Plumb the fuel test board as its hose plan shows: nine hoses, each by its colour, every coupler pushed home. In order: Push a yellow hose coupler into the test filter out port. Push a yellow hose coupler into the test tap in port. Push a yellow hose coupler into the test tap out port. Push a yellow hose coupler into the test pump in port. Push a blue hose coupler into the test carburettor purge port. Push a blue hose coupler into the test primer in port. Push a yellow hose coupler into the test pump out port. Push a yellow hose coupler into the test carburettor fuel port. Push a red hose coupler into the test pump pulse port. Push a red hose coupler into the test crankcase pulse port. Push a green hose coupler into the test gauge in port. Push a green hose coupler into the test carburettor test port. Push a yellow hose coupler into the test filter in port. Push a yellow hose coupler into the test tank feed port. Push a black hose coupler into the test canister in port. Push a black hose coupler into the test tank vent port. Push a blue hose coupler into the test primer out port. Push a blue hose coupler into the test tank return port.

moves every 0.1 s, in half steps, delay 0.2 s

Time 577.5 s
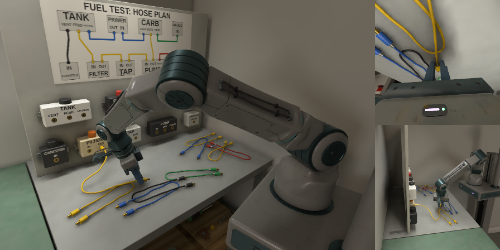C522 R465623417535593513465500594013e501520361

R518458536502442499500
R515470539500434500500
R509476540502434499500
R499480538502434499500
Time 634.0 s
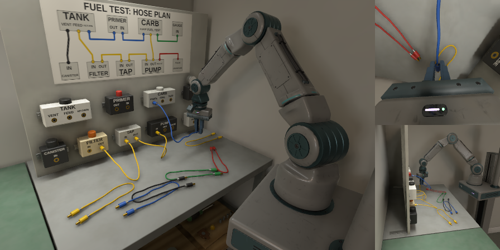C522 R520609498504600509408500538012e560493440

R475386504514476497500
R457380490513494498500
R448386481513502498500
R436398470513498498500
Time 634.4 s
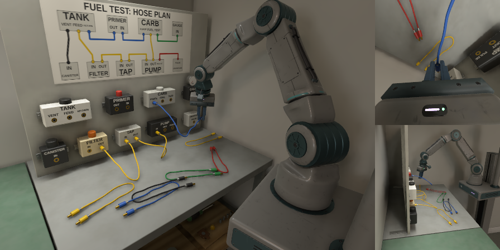C522 R520591502502598519400500508012e566485434

R425412457512490501500
R412434441510478502500
R405456431509468500500
R401480422509460500500
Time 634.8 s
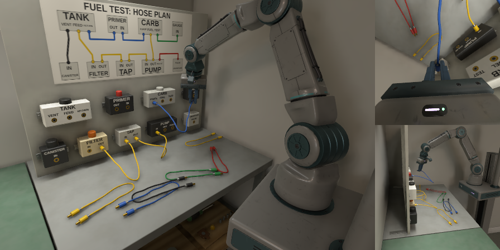C522 R508570497502596528400500505012e564478422

R401496418507454501500e485494479
R402508417508452503500e487498487
R404512416506450504500
R404516416505450502500
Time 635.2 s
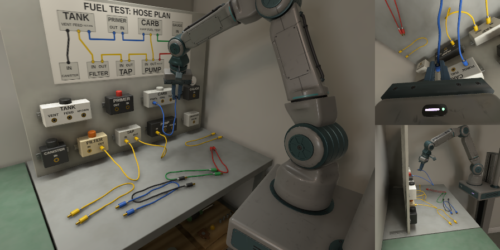C522 R489564482493594533402500479012e560476415

R406516420505452502500
R409518436504458503500
R417518455502468504500
R428520481502480504500
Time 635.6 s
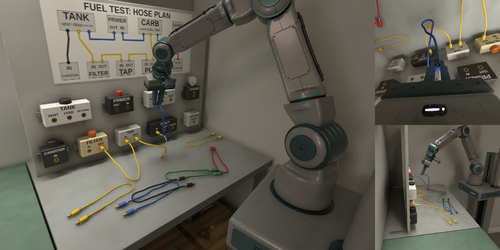C522 R470567465481593533415501448012e555477414

R440522501501490502500
R450520516
R458518519
R474510511
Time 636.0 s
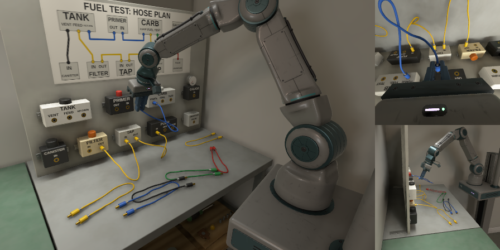C522 R455571459474592530425500434012e547482417

R490504503
hold
hold
hold
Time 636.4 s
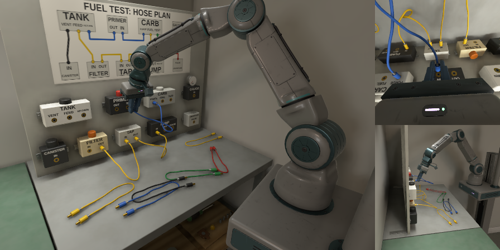C522 R449574462474592530425500434012e542486420

hold
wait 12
R497500504
R495500507
R493500508
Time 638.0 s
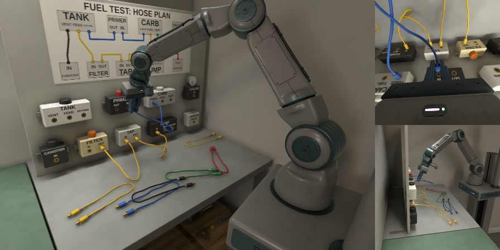C522 R449574462474592530425500434012e543486420

R493500508
R493500508
R493500508
R492500511
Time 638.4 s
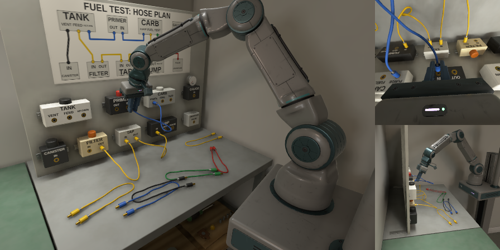C522 R448574463474592530425500434012e542487421

R491500509
R492500511
R490500512
R489500514
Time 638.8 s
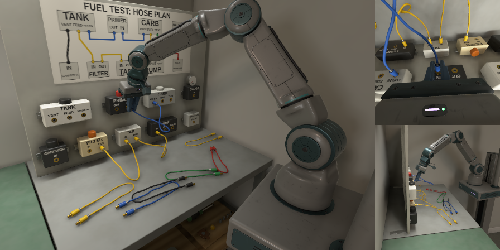C522 R446574465474592530425500434012e540489422

R489500514
R486500516
R485500519
R481500521
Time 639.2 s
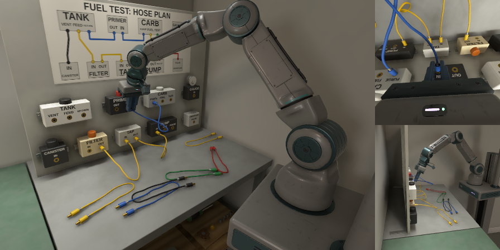C522 R446574466475592529425500434012e539490423

R483500520
R497502504501500502500
hold
hold
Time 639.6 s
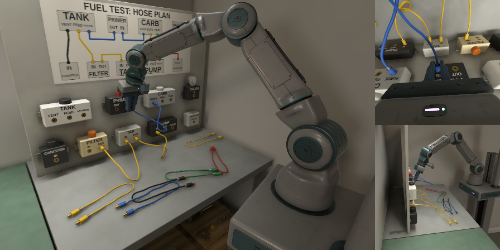C522 R445573467476593528425501434012e538492424

hold
hold
hold
R499500503504500503500
R502500499
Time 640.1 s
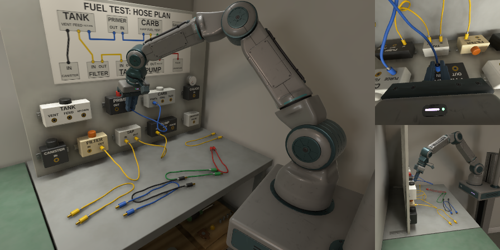C522 R445574467475593529425500434012e539491424

hold
hold
R502500499500500500516
hold
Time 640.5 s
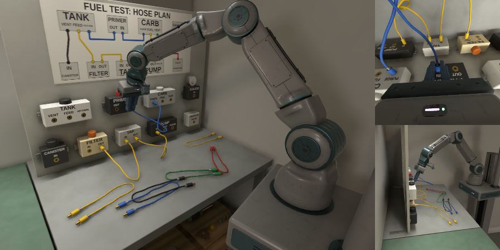C522 R445574467474592530425500434012e539490423

hold
hold
R501496497
R510480488
R520460477
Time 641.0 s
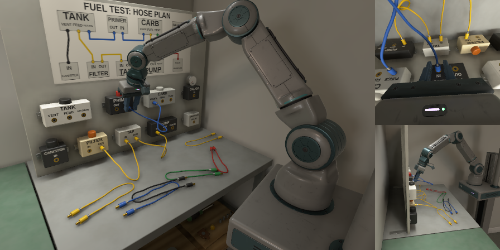C522 R445574466474592530425500434028e539490423

R534446465
R544444458500502500500
R566452458500510500500
R588466467500522500500
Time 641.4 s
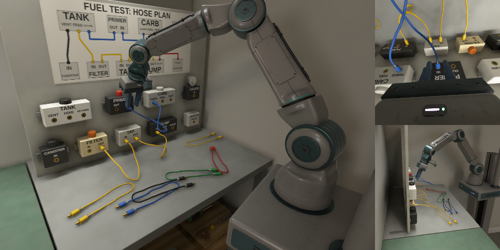C522 R449567462474592530425500434028e544485419

R606486498498540501500
R615504532497554499500
R615518559496558497500
R613526564496554497500
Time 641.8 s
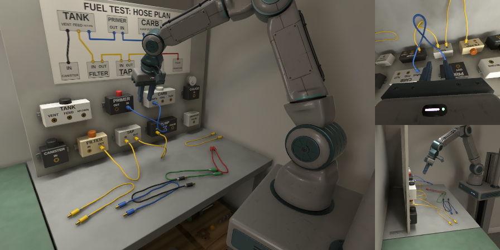C522 R465560456478591534416500445028e555475408

R608532564495546498500e524496512
R605540566492540497500
R599548571488532499500
R594552571488526499500
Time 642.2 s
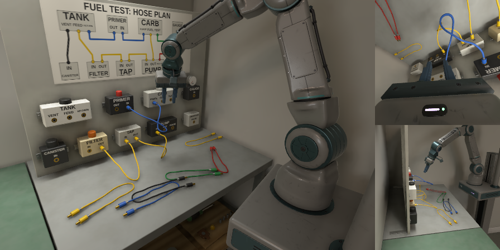C522 R487564468492593537402500480028e561472406

R591554573488524499500
R589558574488524499500
R580564579491526500500
R571568583496530500500
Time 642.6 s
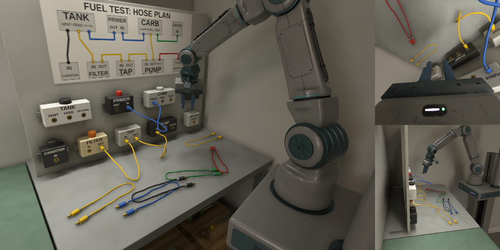C522 R506574482500595530400500500028e564474414

R561572586500536500500
R552576590504540500500
R542578593508544498500e469562572
R534580595509546496500
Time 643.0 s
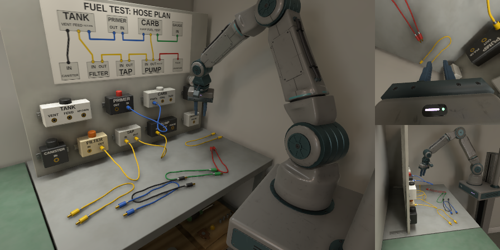C522 R521588499505597526402500521028e563481427

R530582595511548495500
R528580591511546495500
R532576580511540495500
R537570564509532496500
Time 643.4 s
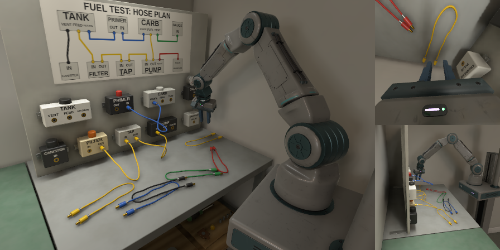C522 R529604518516595527413500550028e555495441

R541558537505520497500
R538542514
R528520502
R511508499
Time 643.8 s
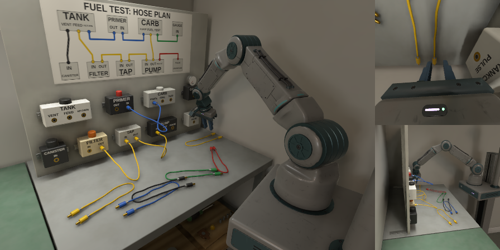C522 R536619531526593527427500569028e550510451

hold
hold
hold
hold
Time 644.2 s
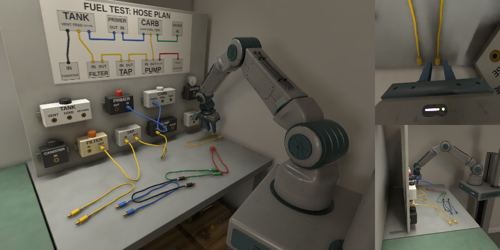C522 R539621531526593527428500569028e550511452

R504508503500506500500
R504516504500512500500
R505522506500516500500
R504520507500514500500
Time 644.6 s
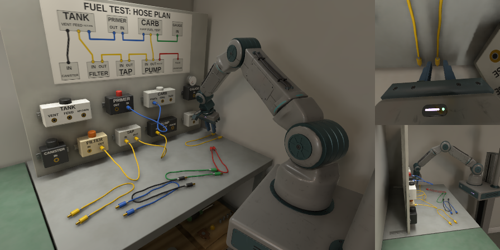C522 R540622531526593527429500571028e550511452

R504518504500510500500
R502516504
R501512502
R500508500
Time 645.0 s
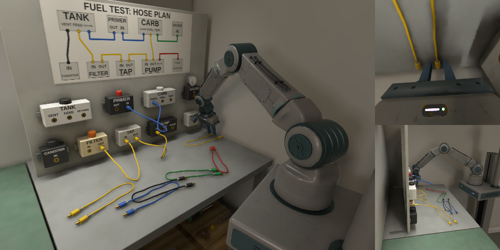C522 R540626532528593524436500576028e549516454

hold
hold
R500500500500500500472
hold
hold
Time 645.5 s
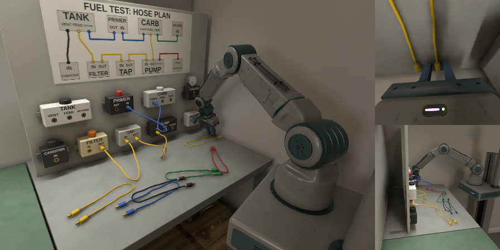C522 R540628532528593524436500576028e548517454

hold
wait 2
R501476484
R501452466500498500500
R496430453500488500500e514426457
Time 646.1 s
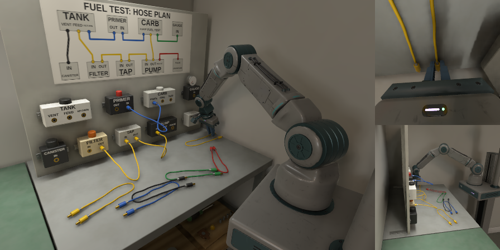C522 R540628532528593524436500576012e548517454

R489428447499474498500e520422452
R477432449499456498500
R465438448500442500500
R452448446500432500500
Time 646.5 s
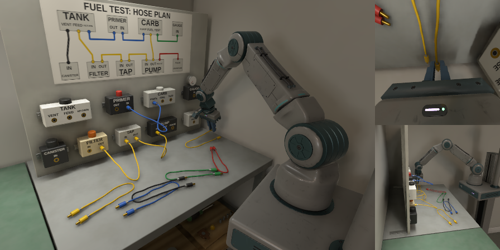C522 R540616524526593527429500571012e551504447

R444458441500430500500
R428474433499430498500
R413486425499432498500
R404496421500432500500
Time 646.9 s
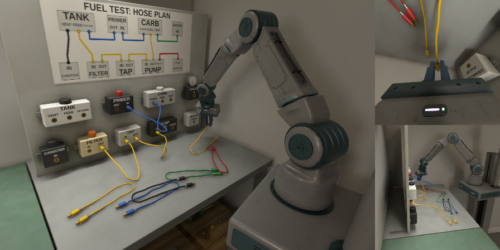C522 R531605514513592536406500534012e556491436

R401502424500432500500e504486482
R408506432500430500500
R413510443500430500500
R418512456500432500500
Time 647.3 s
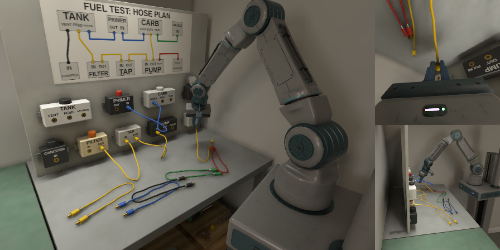C522 R513604498495592538401500486012e556486430

R420516471500438500500
R430520495498456501500
R440522514498476501500
R451522527500490500500
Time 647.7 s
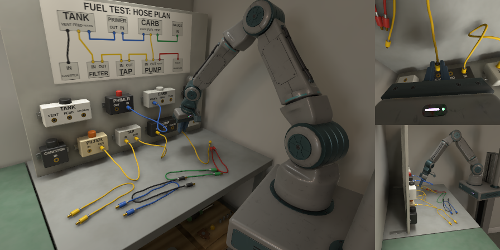C522 R496606489479592532418501443012e557488433

R461520529
R477512521
hold
hold
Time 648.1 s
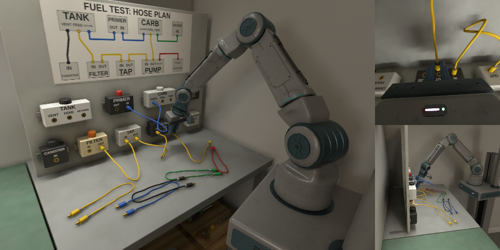C522 R485610493475593529425500434012e555496441

hold
hold
hold
hold
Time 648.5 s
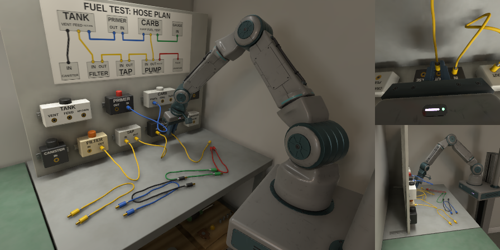C522 R484611494475592529425500434012e554497442

hold
R498500501
R496498504
R492498506
R491500509
R491502509
R493500508
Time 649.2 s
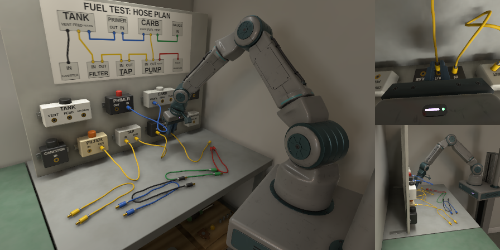C522 R484610495475592529425500434012e554497442

R493500508
R493500508
R492500511
R490500512
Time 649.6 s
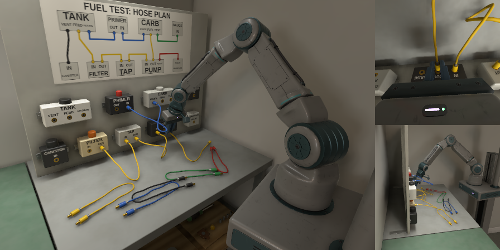C522 R482611496475592529425500434012e553499443

R488500513e504510512
R488500513
R488500515
R484500517
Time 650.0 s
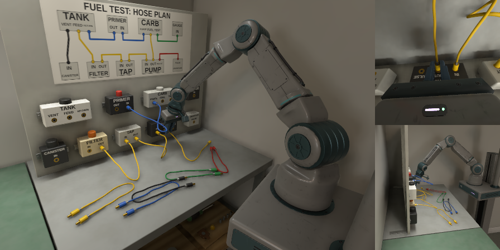C522 R481611497476593528425501434012e553500444

R483500520
R479500522
R498502501500500500500
R496500502502500504500
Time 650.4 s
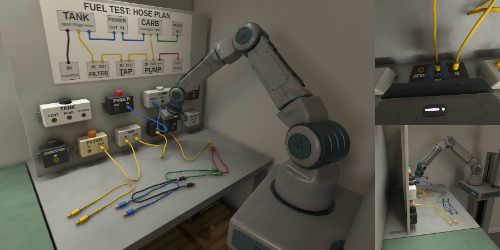C522 R480611498476593528425501434012e553502446

hold
hold
hold
hold
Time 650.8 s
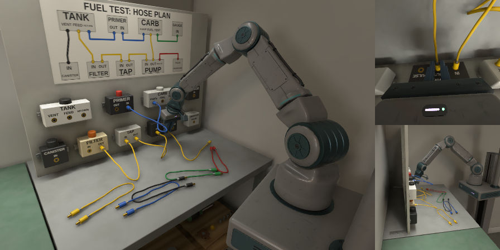C522 R480611498476593528425500434012e553501446

R498500501504500503500
R499500498
R501498497
R501498497
hold
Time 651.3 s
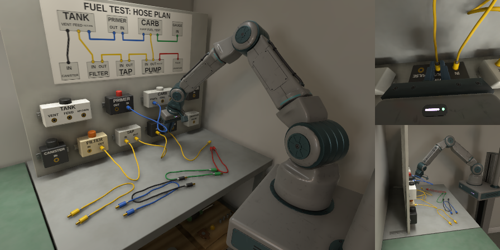C522 R480611498475592529425500434012e553500445

hold
R501498497500498500516
hold
hold
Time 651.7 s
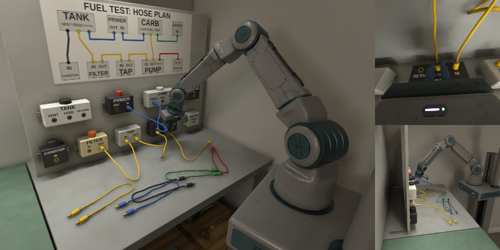C522 R480611498475592529425500434013e553500445

hold
R506490495
R514472484
R526452471
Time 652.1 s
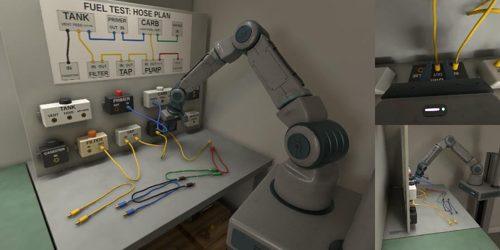C522 R480610498475592529425500434028e553500445

R534444461
R551448459500506500500
R574458465501516502500
R591476490502532504500
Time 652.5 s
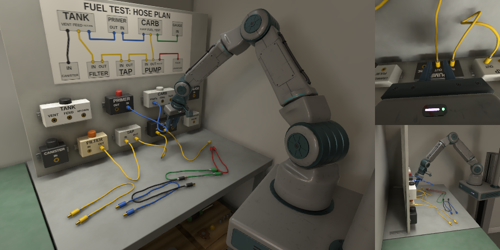C522 R486601492475592529425500434028e558493439

R596498526504550504500
R594516540503562501500
R591524526497566499500e477496480
R593526507495566498500e482498487
